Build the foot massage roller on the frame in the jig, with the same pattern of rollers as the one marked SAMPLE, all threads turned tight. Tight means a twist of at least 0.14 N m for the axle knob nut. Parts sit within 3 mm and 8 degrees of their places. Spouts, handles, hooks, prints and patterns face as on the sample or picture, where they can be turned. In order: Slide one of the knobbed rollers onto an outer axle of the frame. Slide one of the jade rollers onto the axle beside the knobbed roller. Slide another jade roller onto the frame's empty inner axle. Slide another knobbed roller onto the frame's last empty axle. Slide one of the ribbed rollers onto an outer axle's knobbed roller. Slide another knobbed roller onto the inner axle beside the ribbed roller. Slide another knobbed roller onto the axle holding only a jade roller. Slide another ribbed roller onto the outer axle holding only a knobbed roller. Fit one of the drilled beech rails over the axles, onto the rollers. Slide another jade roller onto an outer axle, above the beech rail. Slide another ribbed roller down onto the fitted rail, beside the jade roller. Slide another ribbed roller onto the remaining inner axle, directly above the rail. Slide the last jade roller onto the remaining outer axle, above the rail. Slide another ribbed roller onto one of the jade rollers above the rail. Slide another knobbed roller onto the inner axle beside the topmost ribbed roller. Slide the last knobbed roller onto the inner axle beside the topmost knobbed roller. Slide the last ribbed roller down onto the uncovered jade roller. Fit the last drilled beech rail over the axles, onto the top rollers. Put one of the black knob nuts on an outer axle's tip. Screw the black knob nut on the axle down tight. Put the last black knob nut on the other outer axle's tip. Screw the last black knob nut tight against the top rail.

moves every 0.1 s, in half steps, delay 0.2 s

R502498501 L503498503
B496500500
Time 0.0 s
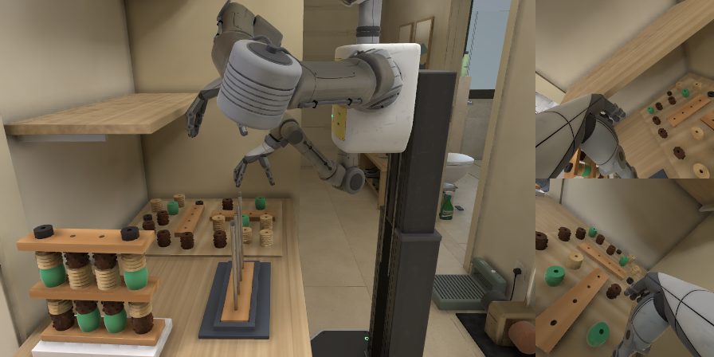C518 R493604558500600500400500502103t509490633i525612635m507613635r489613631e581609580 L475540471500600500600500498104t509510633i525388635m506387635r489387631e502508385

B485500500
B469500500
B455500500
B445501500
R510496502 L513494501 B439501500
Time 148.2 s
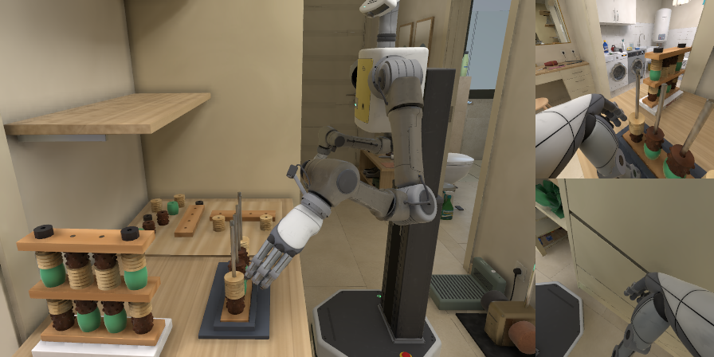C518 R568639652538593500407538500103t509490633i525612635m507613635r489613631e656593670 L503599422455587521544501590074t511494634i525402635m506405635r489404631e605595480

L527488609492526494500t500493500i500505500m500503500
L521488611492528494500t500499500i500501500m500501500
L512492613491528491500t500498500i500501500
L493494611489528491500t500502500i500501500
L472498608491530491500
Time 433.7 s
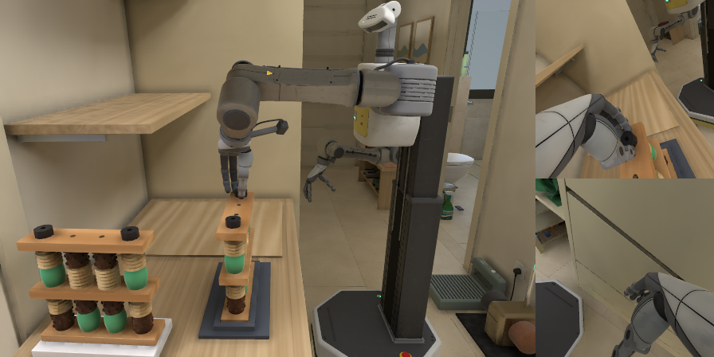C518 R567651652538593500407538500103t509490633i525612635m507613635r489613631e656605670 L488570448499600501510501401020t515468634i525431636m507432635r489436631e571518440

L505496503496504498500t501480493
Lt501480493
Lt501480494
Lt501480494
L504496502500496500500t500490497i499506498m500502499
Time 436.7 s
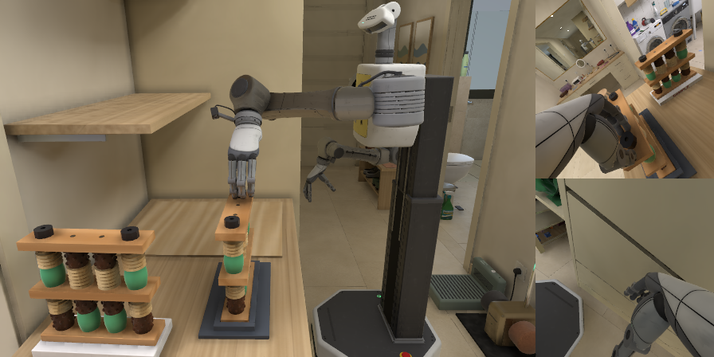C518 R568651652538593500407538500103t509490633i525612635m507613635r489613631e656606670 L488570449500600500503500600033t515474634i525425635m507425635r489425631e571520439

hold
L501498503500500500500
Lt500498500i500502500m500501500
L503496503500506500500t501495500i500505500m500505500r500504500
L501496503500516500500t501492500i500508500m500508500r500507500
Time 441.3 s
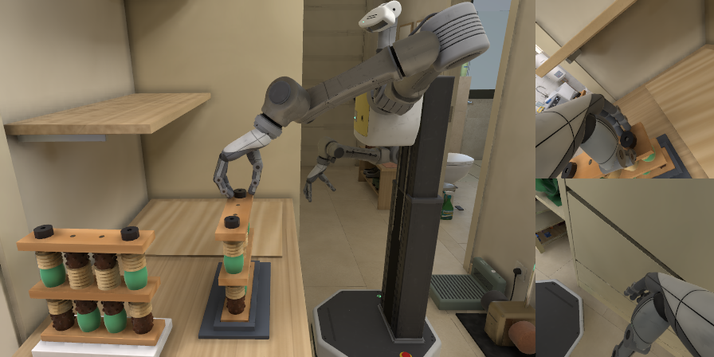C518 R568651652538593500407538500103t509490633i525612635m507613635r489613631e656605670 L488571448501600500597499523032t515474634i525425636m506425635r489424631e596492441

L499498502499396502500e438594482
L501498503498398499500
L500496504498398499500
L502498505499412497500
L502498505499434497500
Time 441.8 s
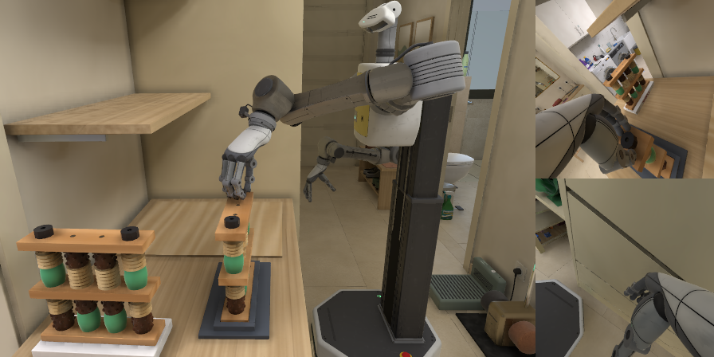C518 R568651652538593500407538500103t509490633i525612635m507613635r489613631e656606670 L488570448499600501543500590032t515474634i525425636m506425635r489424631e580513437

L503498503499462497500
L505498504499484497500
hold
hold
hold
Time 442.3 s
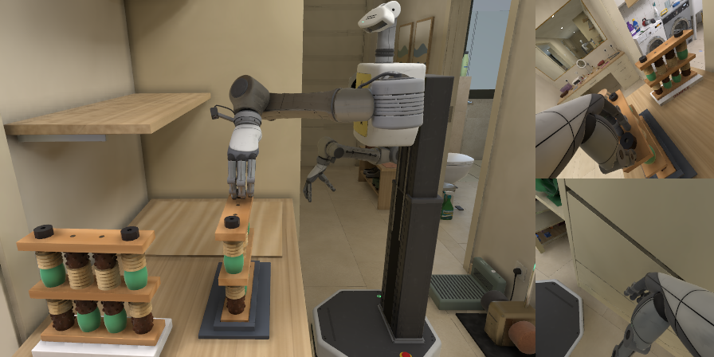C518 R568651652538593500407538500103t509490633i525612635m507613635r489613631e656605670 L488570448500600500503500600032t515474634i525425636m506425635r489424631e571521439

hold
L501498503
L502498501
L502498501
hold
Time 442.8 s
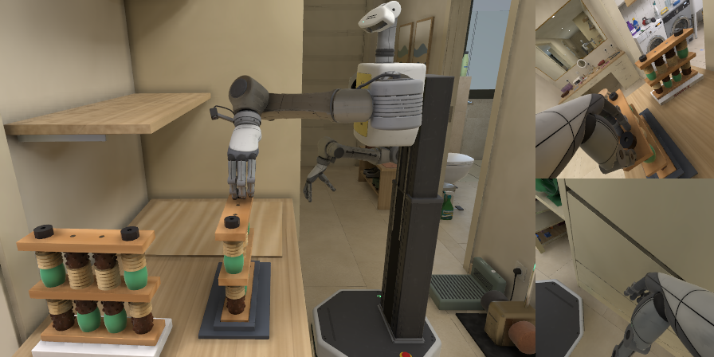C518 R568651652538593500407538500103t509490633i525612635m507613635r489613631e656606670 L488571449500600500503500600032t515474634i525425636m506425635r489424631e571521439

hold
Lt500499500i500503499m500502500r500501500
Lt501496501i500507500m500505500r500505500
L503498503t501492501i500510500m500508500r500508500
Lt502490500i500511500m500510500r500510500
Lt500500499i499500500m500502500r500504500
Lt501486496i498509497m500503498r500505500
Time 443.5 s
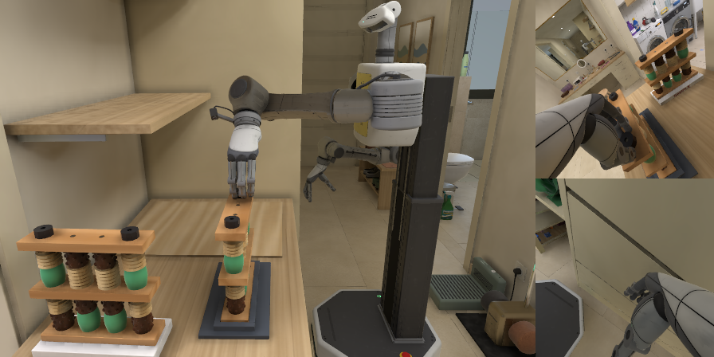C518 R568651652538593500407538500103t509490633i525612635m507613635r489613631e656606670 L488571448500600500503500600022t515470635i526431637m506432636r489432631e571521439

Lt503472490i497516493m500506496
Lt504464485i497522491m500509495
L501496503500502500500t504466486
L501496503500508500500t504466486i497523492m500510496
L501496503500522500500t503467486
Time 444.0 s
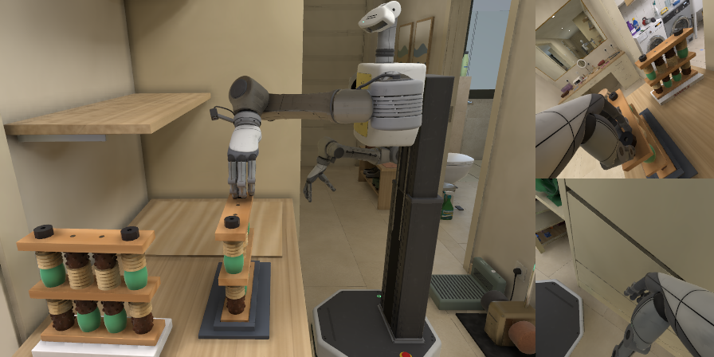C518 R568651652538593500407538500103t509490633i525612635m507613635r489613631e656606670 L488571449500600500503500600020t516467634i525431636m506432635r489437631e571521439

L504496502500554500500t503467486
L504498502500586500500t503467486i497523491
L506498501500602500500t503467486
L504498500502606501500t503467486
L504498502502606501500t503467486
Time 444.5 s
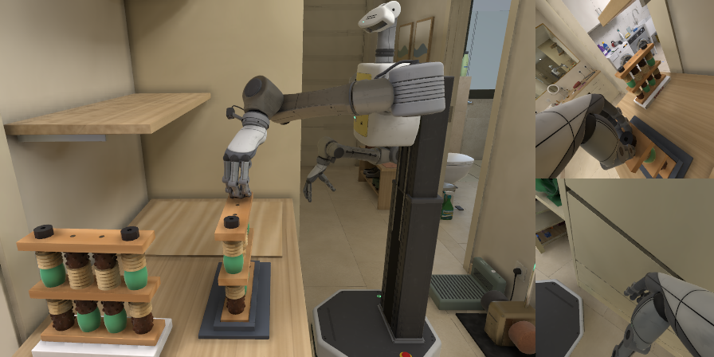C518 R568651652538593500407538500103t509490633i525612635m507613635r489613631e656606670 L488571449501600499554500584019t516467634i526431636m506432635r489437631e585510437

L504498502502602501500t503467486
L504498502502594501500t503467486
L502496501502584501500t503467486
L503498499502574501500t503468486
L503496499502566501500t503468487
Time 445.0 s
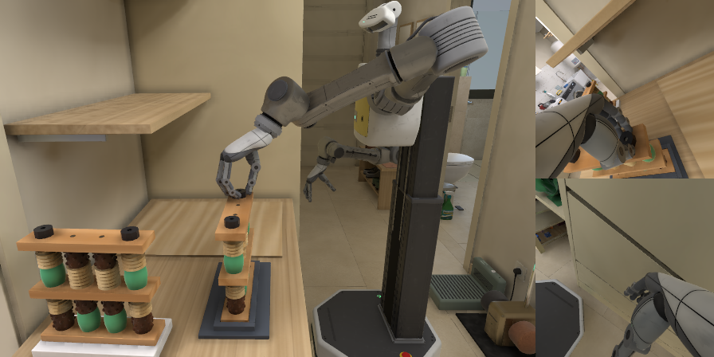C518 R568651652538593500407538500103t509490633i525612635m507613635r489613631e656606670 L488571449501600500599499514019t516467634i526432636m505431635r489437631e596491441

L502496501500560500500t503468487
L502496501500556500500t503468487m501511496
L501496503500544500500t503468487
L502496505500524500500t503468487i496524491m501510496
Lt503468487
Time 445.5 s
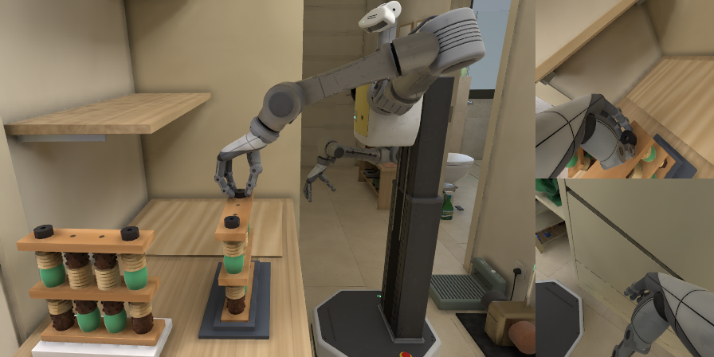C518 R567651652538593500407538500103t509490633i525612635m507613635r489613631e656606670 L488571448500600500594500466019t516467634i526430636m505432635r489437631e595493440

Lt503468486
Lt503468487i495525490
L503496503500500500500t503468487
Lt502468487
Lt502468487
Lt502468487
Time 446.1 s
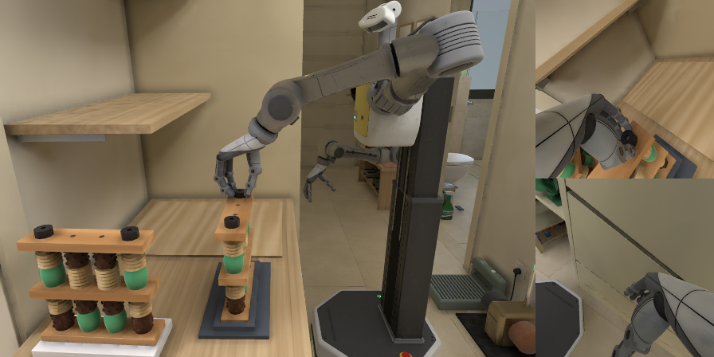C518 R568651652538593500407538500103t509490633i525612635m507613635r489613631e656606670 L488571448499600500593501464019t516467634i526430636m505433635r489437631e594493440

L501498503500500500500t502468487
Lt502468487
Lt502468487
Lt502468487
Lt501475491i497520493m501506497
L502496505500496500500t500491498i499507498m500502499
L501496507501492498500t500501500i500499500m500499500
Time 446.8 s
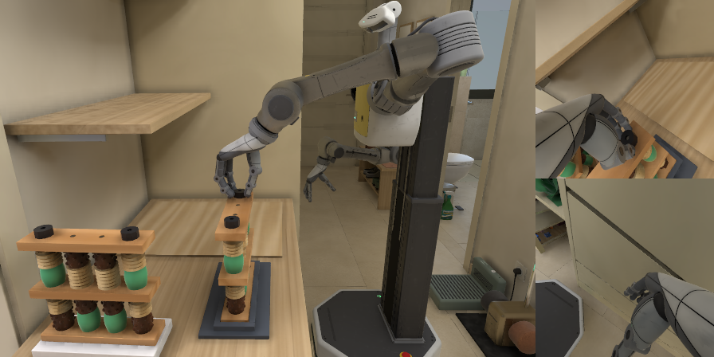C518 R568651652538593500407538500103t509490633i525612635m507613635r489613631e656606670 L488571448499600500593501464019t516467634i526430636m505433635r489437631e594494440

L501498507501488498500r500499500
L501498507500486500500i500499500m500499500r500498500
Lt500499500i500499500m500499500r500498500
L502494505t500501500i500497500m500497500r500496500
L503474503t499505500i499495500m501493500r500491500
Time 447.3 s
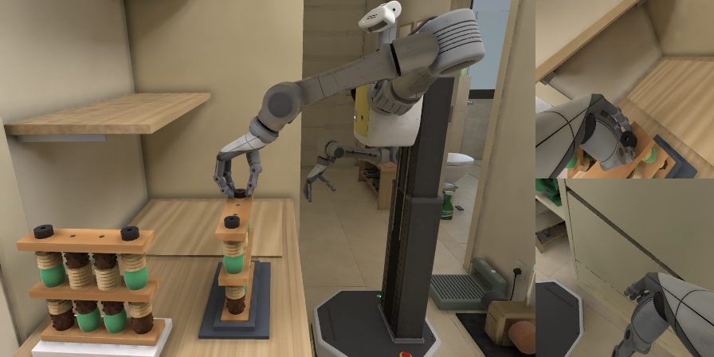C518 R568651652538593500407538500103t509490633i525612635m507613635r489613631e656606670 L488571448500600500596500473025t515470634i526428636m505430635r489436631e595492440

L508452502t499509499i499493499m501489499r500489500
L526438501t498510499i499492499m501489500r500489500
L546438501t498509500i500491500m501490501r500487500
L568450500t499509500i500491500m501491500r500487500
L581466500m500495500
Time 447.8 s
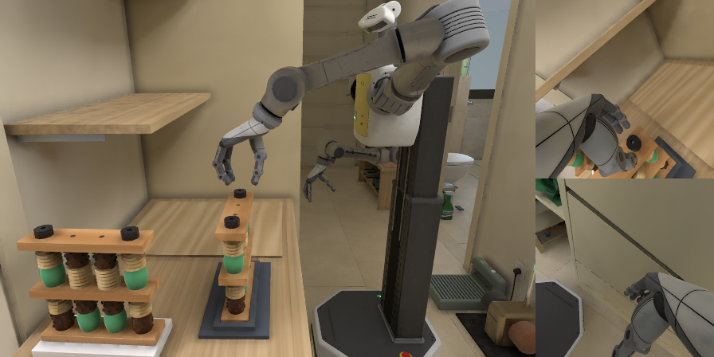C518 R567651652538593500407538500103t509490633i525612635m507613635r489613631e656606670 L492560448499600500596501473048t513482634i525417636m506416635r488420631e600483444

L586476500
L584480499501498498500
L571484500r500499500
L553488500
L530494503
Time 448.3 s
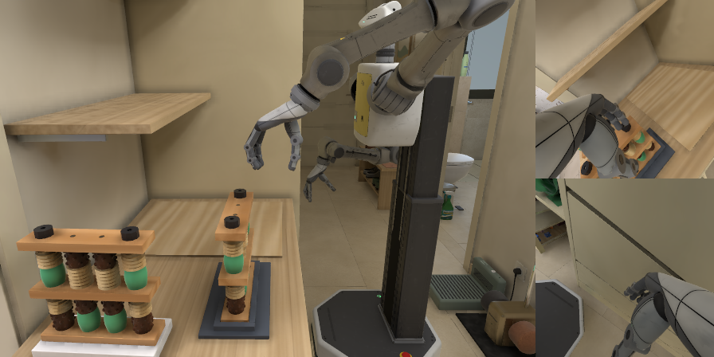C518 R568651652538593500407538500103t509490633i525612635m507613635r489613631e656606670 L512554448499600500597501474060t512487634i525411635m506411635r488411631e614468454

hold
hold
hold
hold
hold
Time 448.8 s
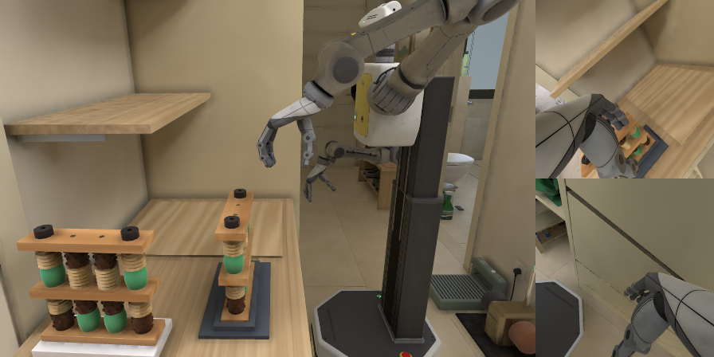C518 R568651652538593500407538500103t509490633i525612635m507613635r489613631e656606670 L516553448500600500597500474060t512488634i525411635m506411635r488410631e617467456

hold
hold
hold
hold
hold
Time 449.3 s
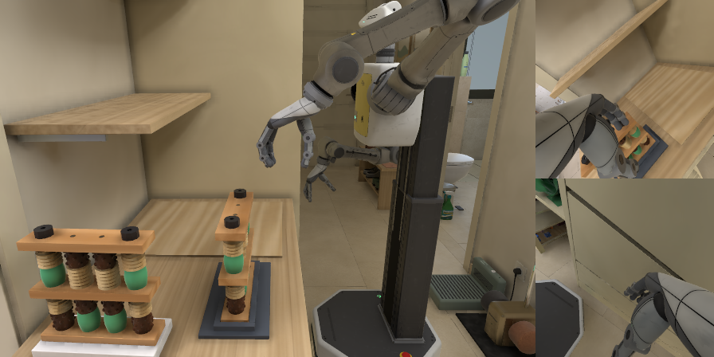C518 R568651652538593500407538500103t509490633i525612635m507613635r489613631e656606670 L516553448500600500597500474060t512488634i525411635m506411635r488410631e617467456

hold
hold
hold
hold
hold
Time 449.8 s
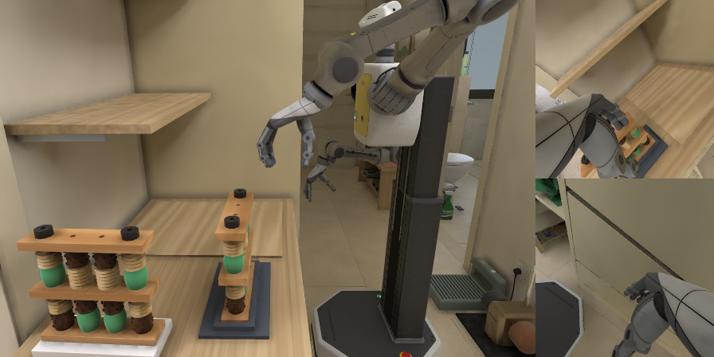C518 R568651652538593500407538500103t509490633i525612635m507613635r489613631e656606670 L516553448500600500597500474060t512488634i525411635m506411635r488410631e617467456

done
